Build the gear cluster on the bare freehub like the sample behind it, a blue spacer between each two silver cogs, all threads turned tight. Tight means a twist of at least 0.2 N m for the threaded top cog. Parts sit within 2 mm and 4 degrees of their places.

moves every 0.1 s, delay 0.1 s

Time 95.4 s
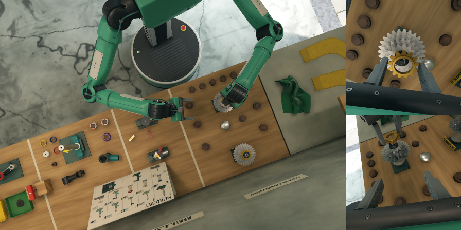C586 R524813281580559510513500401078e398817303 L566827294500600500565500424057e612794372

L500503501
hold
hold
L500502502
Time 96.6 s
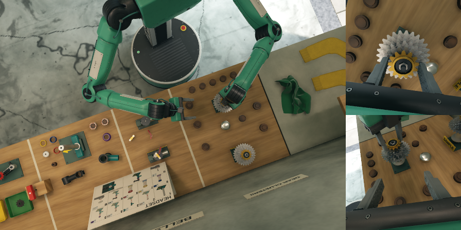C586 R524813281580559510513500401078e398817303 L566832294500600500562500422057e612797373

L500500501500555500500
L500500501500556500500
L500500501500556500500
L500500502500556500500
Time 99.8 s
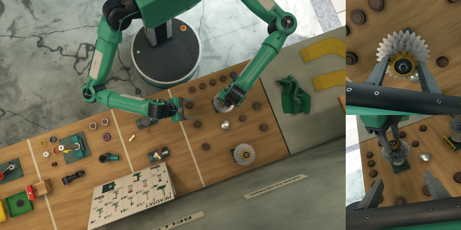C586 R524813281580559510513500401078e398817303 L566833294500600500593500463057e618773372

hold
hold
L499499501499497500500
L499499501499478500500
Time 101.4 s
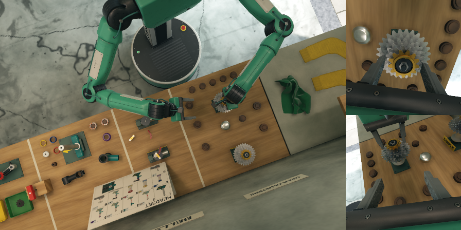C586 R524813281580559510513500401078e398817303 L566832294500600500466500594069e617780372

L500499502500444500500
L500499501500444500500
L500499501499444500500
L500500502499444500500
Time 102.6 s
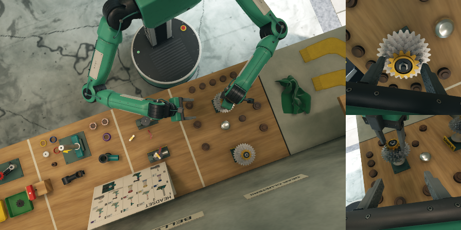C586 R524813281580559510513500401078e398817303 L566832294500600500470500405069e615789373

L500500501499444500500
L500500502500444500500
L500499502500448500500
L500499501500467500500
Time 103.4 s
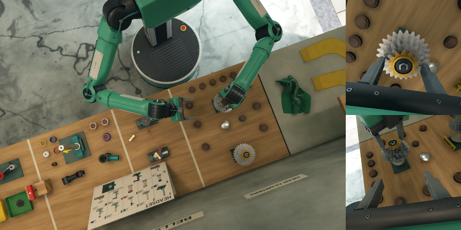C586 R524813281580559510513500401078e398817303 L566832294500600500565500424068e612796373

L500499501500500500460
L500499501500500500490
L500499501499504500490
L500499501500524500490
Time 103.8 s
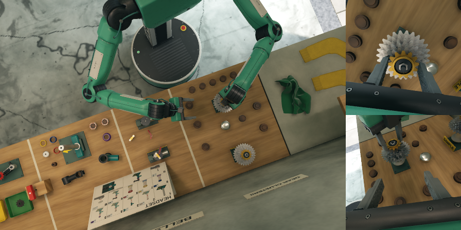C586 R524813281580559510513500401078e398817303 L566832294500600500565500424056e612796373

L500499501500544500500
L500499501500554500500
L500499501500556500500
L500499501500557500500
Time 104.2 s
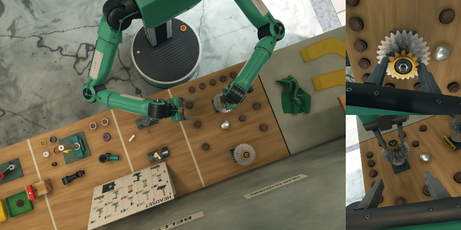C586 R524813281580559510513500401078e398817303 L566832294500600500507500400056e613793373

L500499502500557500500
L500499502500556500500
L500499502501556500500
L500499502501557500500
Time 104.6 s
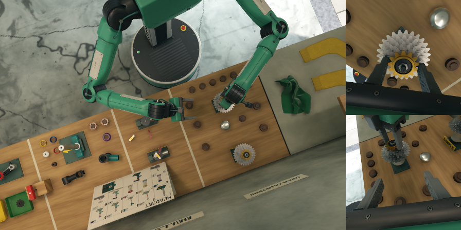C586 R524813281580559510513500401078e398817303 L566832294500600500431500428056e615788373

L500499502501557500500
L500499502501556500500
L500499502501556500500
L501499502500557500500
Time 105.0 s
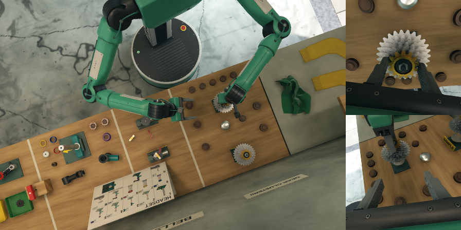C586 R524813281580559510513500401078e398817303 L566833294499600500400499503056e616784372

L501499502500557500500
L501499502500556499500
L501499502500556500500
L501499502500557500500
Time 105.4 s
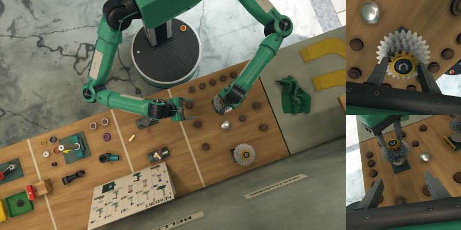C586 R524813281580559510513500401078e398817303 L565833294499600500435500576056e617781372

L501499502500557499500
L501499501500556499500
L501499501500556500500
L501499501500556500500
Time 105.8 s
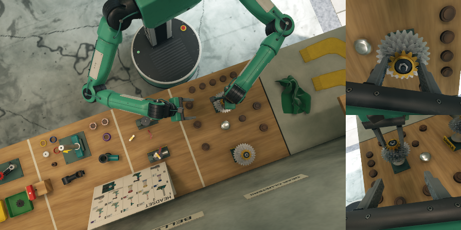C586 R524813281580559510513500401078e398817303 L565833294500600500513500599056e617778372

L501499501500556499500
L501499501500557499500
L501499501501557500500
L501499501501556500500
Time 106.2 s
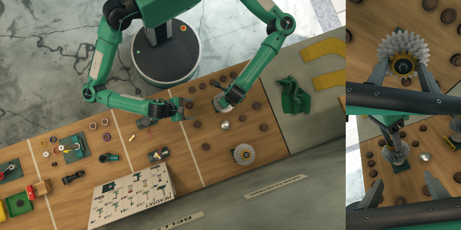C586 R524813281580559510513500401078e398817303 L565833294500600500583500556056e618776372

L501499501500556499500
L501499501500557499500
L501499501500553499500
L501498501500533499500
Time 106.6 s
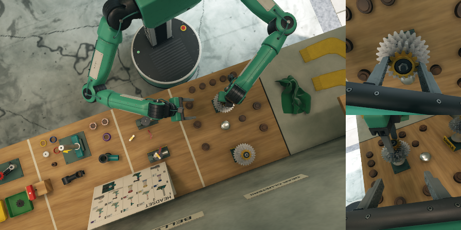C586 R524813281580559510513500401078e398817303 L566833294499600500597501477056e618774372

L501498501500512499500
hold
hold
L501498501500500499513
hold
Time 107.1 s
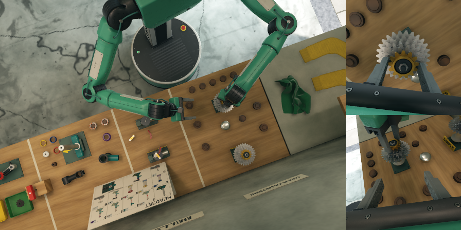C586 R524813281580559510513500401078e398817303 L566833294500600500591501459056e618773372

hold
hold
L500500501499496500500
L500500501499477500500
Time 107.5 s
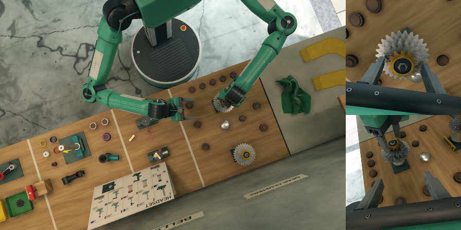C586 R524813281580559510513500401078e398817303 L566832294500600501591500459069e618773371

L500499501500456500500
L500499502500446500500
L499499502499444500500
L500499502499444500500
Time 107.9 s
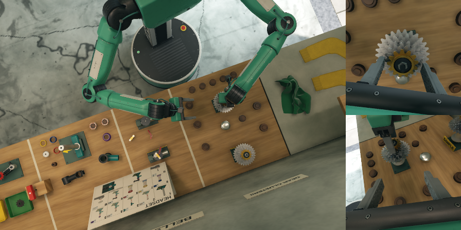C586 R524813281580559510513500401078e398817303 L566832294500600500599500511069e618774371

L500499501499444500500
L501499501500443500500
L500499501500443500500
L500499501499444500500
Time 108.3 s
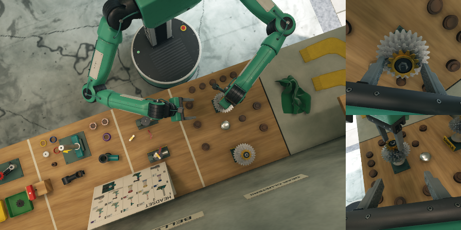C586 R524813281580559510513500401078e398817303 L566832294500600500558499581069e617776372

L500499502499444500500
L500499502499444500500
L500499501499444500500
L500499501499443500500e497511500
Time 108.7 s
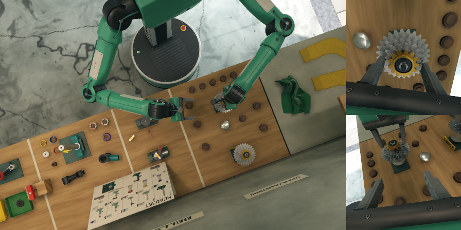C586 R524813281580559510513500401078e398817303 L566832294500600500479500598069e617778372

L500499501500443500500
L500500502500444500500
L500499502499444500500
L500499502499444500500
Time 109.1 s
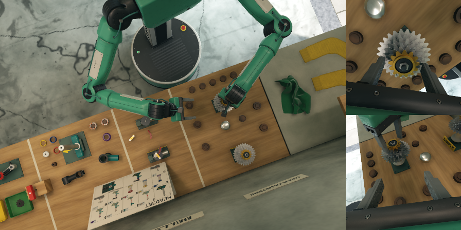C586 R524813281580559510513500401078e398817303 L566832294500600500413500550069e616782372

L500499501499444500500
L500500501500444500500
L500499501500443500500
L500499501500443500500
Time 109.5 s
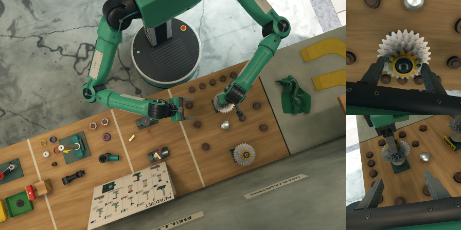C586 R524813281580559510513500401078e398817303 L566832294500600500405500470069e616786373

L500499501500444500500
L500499502500444500500
L500499502499444499500
L501499502499444499500
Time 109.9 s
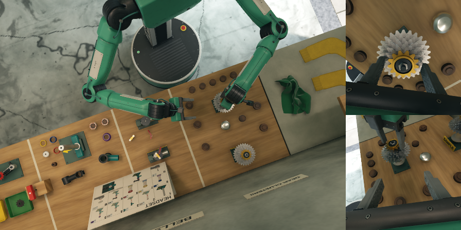C586 R524813281580559510513500401078e398817303 L566832294499600500459500409069e615789373

L500499501500444500500
L500499501500443500500
L500500501500447500500
L500500502500467500500
